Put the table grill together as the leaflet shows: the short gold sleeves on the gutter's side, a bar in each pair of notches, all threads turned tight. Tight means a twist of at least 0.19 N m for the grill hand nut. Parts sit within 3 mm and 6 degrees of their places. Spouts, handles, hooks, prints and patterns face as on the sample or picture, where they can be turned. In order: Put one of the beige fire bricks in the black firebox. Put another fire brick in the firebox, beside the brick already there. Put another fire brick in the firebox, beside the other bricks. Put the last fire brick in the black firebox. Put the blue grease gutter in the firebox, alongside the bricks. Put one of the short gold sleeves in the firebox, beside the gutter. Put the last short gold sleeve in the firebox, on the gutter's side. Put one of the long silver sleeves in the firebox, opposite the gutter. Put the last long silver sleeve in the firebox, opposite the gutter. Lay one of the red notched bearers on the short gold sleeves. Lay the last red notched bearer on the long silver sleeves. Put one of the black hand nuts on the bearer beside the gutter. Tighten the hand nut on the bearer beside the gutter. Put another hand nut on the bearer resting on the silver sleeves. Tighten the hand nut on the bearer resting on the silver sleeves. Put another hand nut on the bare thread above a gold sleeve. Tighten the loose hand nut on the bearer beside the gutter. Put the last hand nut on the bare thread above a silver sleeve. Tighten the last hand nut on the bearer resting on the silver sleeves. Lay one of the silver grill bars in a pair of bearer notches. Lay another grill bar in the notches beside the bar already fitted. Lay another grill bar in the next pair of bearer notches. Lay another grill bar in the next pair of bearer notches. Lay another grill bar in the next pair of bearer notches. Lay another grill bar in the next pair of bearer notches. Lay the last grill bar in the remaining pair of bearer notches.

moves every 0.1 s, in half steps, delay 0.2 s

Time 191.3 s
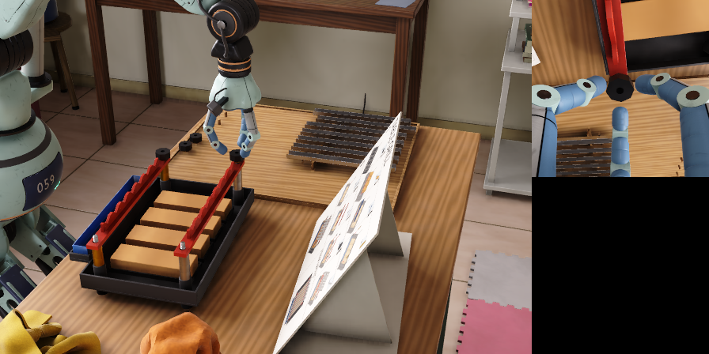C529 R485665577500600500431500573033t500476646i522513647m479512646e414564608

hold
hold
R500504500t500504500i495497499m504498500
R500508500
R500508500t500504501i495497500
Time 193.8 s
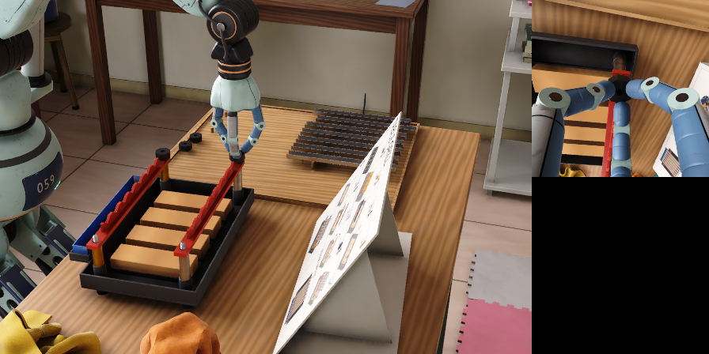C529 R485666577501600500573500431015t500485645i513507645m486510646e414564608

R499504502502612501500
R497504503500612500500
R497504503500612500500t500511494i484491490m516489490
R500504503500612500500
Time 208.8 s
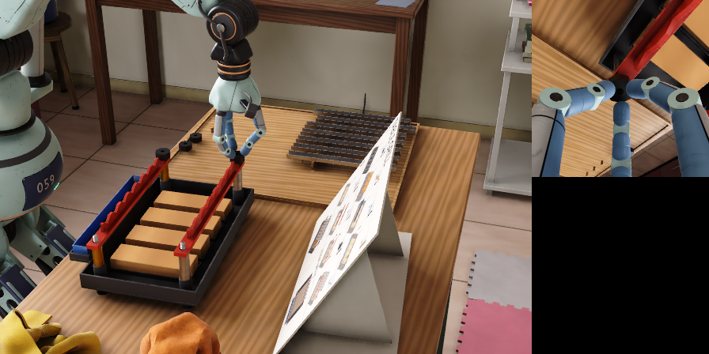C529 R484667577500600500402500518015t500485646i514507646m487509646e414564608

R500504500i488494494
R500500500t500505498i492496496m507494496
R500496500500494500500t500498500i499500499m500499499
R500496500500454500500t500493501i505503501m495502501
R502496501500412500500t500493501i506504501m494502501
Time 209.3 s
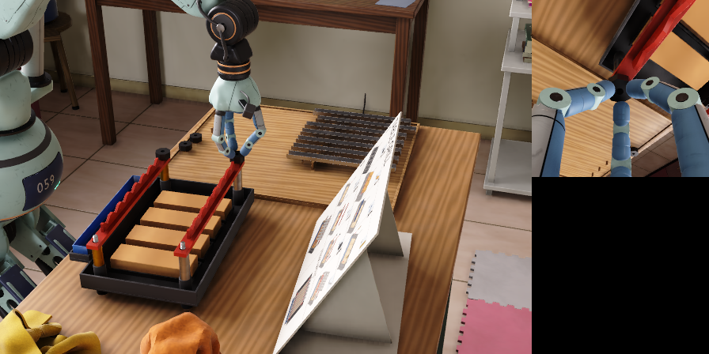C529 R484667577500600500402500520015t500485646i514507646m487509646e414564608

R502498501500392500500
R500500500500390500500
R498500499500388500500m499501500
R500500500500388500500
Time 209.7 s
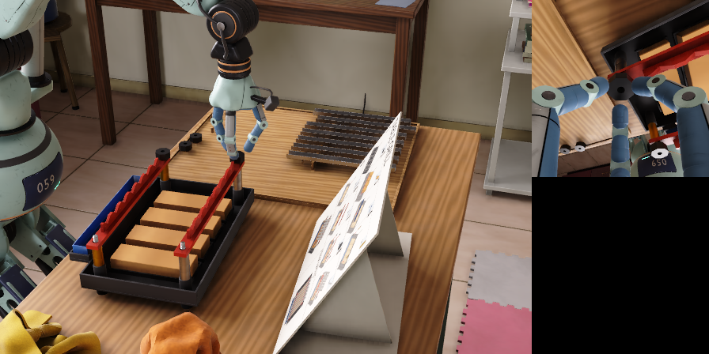C529 R485666577500600500410500457028t500478647i519511647m481510647e414564609

R500500500500390500500
R500500500500388500500
R500500500500388500500
R500500500500388500500
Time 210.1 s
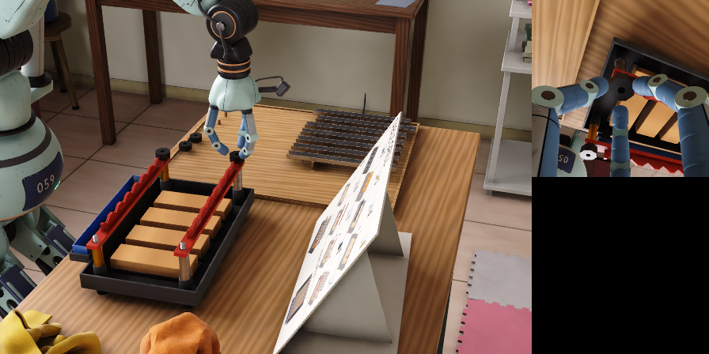C529 R485666577500600500471500404029t500478647i520511647m481511647e414564609

R500500500499388502500
R500500500499388502500
R500502500500388500500
R500502500502388501500
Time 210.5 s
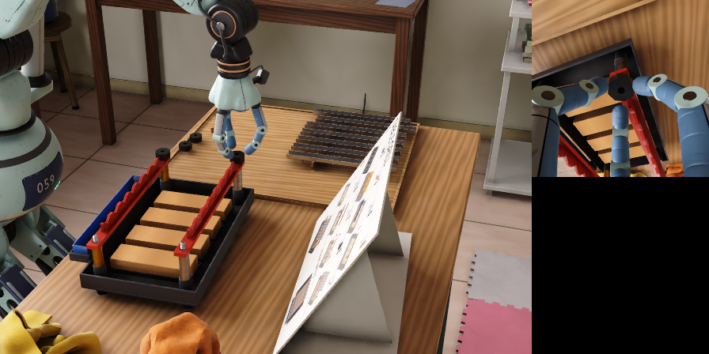C529 R484666577500600499551499414029t500478647i520511647m481511647e414564609

R500500500500388500500
R501500498500386500500
R500500500500388500500
R500500500500390500500
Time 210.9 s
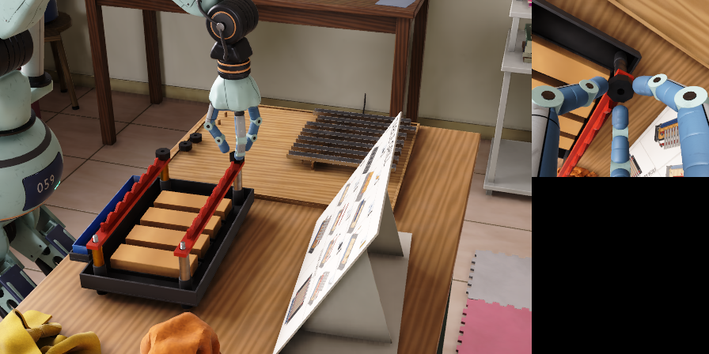C529 R485666577500600500596500471029t500478647i520511647m481511647e414564609

R500500500499390502500
R500500500499390502500
R500500500500388500500
R500500500500388500500
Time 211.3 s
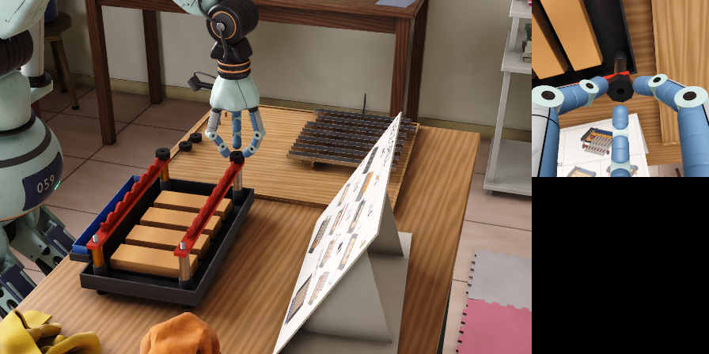C529 R485666577500600500580500559029t500478647i520511647m481511647e414564609

R500500500500390500500
R500500500500388500500
R500500500500388500500
R500500500500390500500
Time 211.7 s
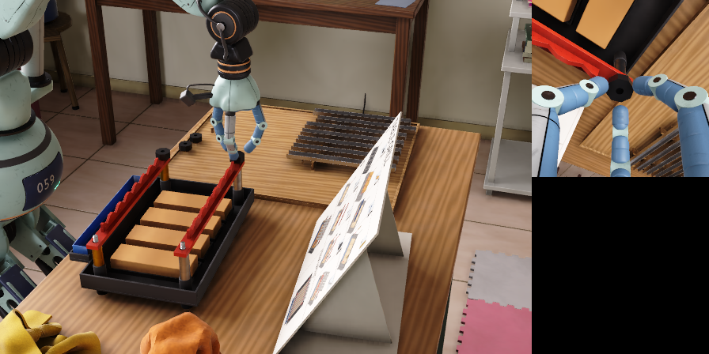C529 R485666577500600500509500600029t500478647i520511647m481511647e414564608

R500500500500390500500
R500500500500396500500
R500500500500434500500
R500500500500476500500
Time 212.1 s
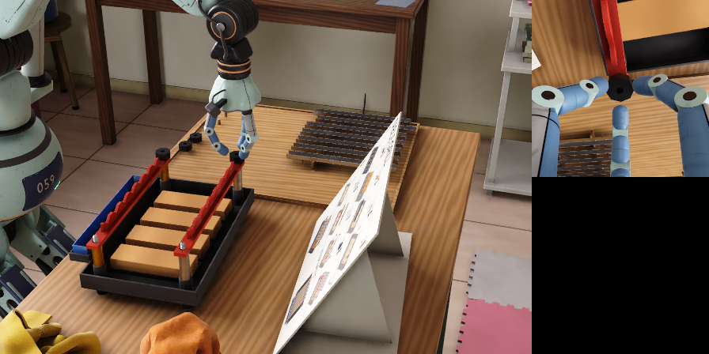C529 R485666577500600500433500574029t500478647i520511647m481511647e414564608

hold
hold
R500504500t500505500i495497500m504497500
R500508500500508500500
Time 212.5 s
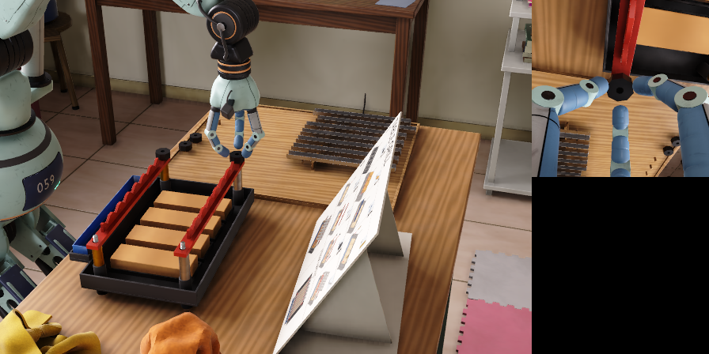C529 R485666577500600500420500560029t500478647i520511647m481511647e414564608

R500508500500544500500t500505500i495497500m504497500
R500504500500584500500t500504498i494497497m506497497
R500502500500604500500t500505497i493496496m507496496
R500504500500608500500
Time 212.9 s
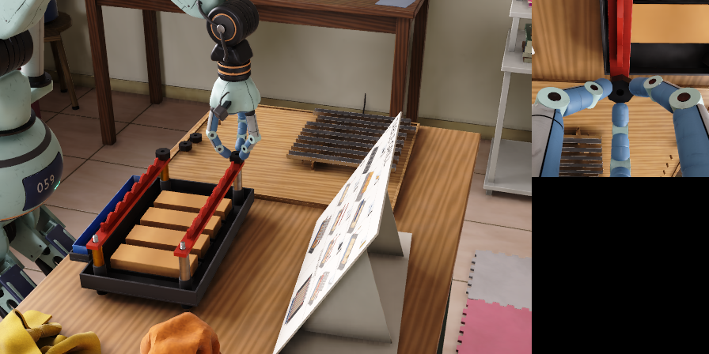C529 R485667577500600500428500570021t500482647i516509647m484509647e414564608

R500504500500606500500t500504499i493497497m506495497
R500504500500606500500t500505499i492496497m507495497
R500504500500606500500t500506498i491496496m508494496
R500504500502606501500i490495495m509493495
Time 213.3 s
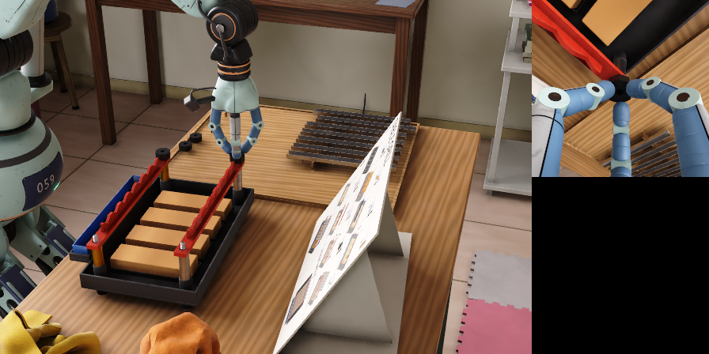C529 R485667577501600500508500600016t500485645i514508645m486509646e414564608

R500504500502608501500t500507497i489494495m511493495
R498504499500608500500t500508497i488493494m512492494
R498504499500606500500t500509496i487493493m513491493
R498506499500606500500i486492492m513491492
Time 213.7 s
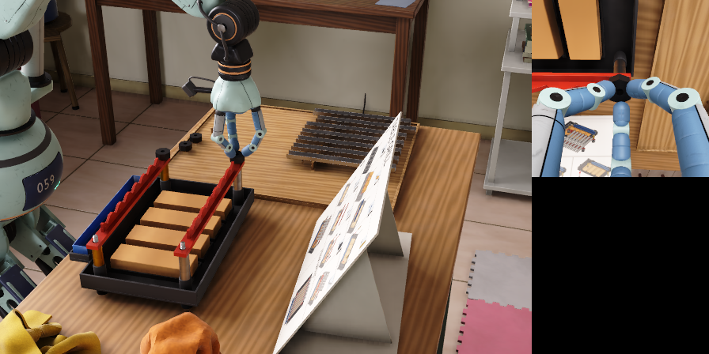C529 R485667577500600500577500564015t500485645i514508646m486509646e414564608

R497506500500608500500t500509495
R499506502500610500500t500508496i487493493m512491493
R499506502502606501500t500507497i488494494m511492494
R499506502502606501500i489494494m510492494
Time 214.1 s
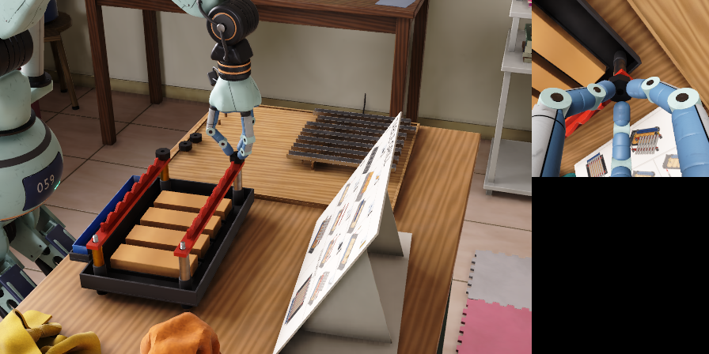C529 R485667577501600499600499491015t500486645i514508646m486510646e414564608

R499506502500606500500
R499506502500608500500t500506497
R499506502501608498500i490495495m509493495
R499506502501608498500
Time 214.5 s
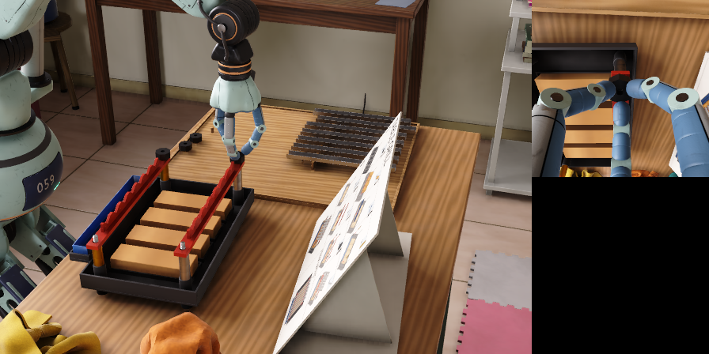C529 R485667577500600499564499423015t500486646i514508646m486510646e415564608

R499506502500608500500
R499506502502608501500
R499506502500608500500
R500506503500608500500
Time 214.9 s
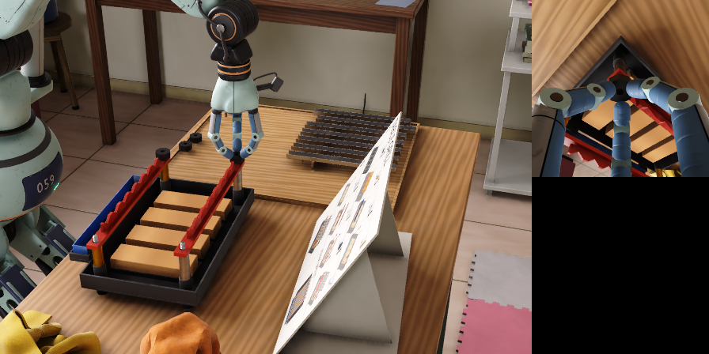C529 R485667577500600499489499401015t500486645i514508646m487510646e414564608

R500506503500608500500
R502504501501608498500t500507497i489494494m510492494
R502504501501608498500
R500506500500598500500
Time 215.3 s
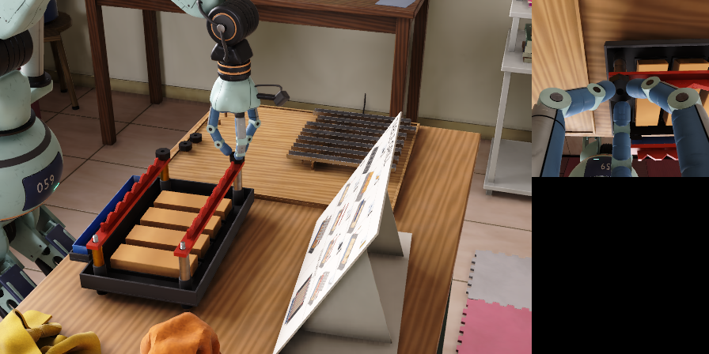C529 R485667577500600499421500439015t500485645i514507646m487510646e414564608

R500506500500564500500
R500504500500524500500
hold
hold
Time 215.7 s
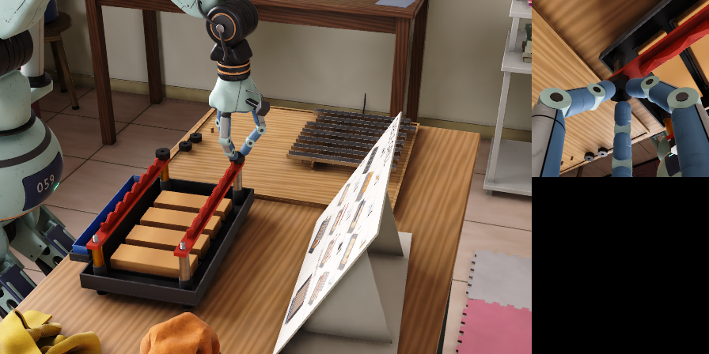C529 R484667577501600500400501490015t500485646i515507646m487510646e414564608

R500500500t500507497i489496495m509492495
R500496500502494501500t500503498i492498496m505494496
R500496500502458501500t500497500i499502499m499498499
R502496501500420500500t500493501i504504501m494501501
R502496501500402500500i506503501m494503501
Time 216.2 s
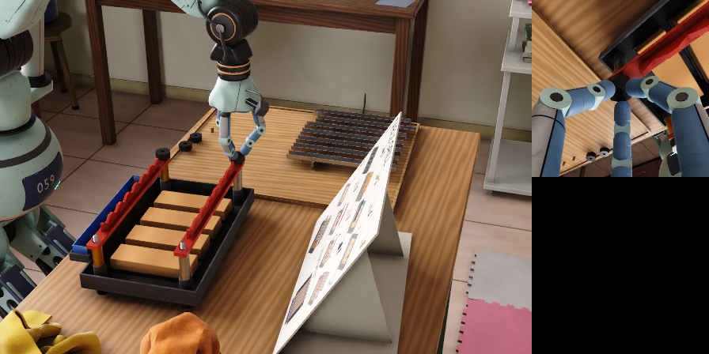C529 R484667577500600500401500489015t500485646i514507646m487510646e414564608

R500498500500400500500
R500500500500400500500i502501500m498501500
R500500500500398500500
R500502500500398500500
